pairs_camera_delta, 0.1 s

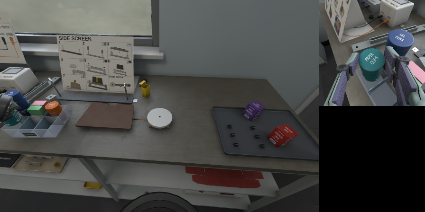R -588 11 512, -70 5 71, 56 -57 60, 51. Base. Head 0 44. Camera 508, 0 -72 -69

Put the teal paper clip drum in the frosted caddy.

position x=+1 y=+15 z=+15 grip=-12 | base forward=+0 left=+0 turn_left=+0.0
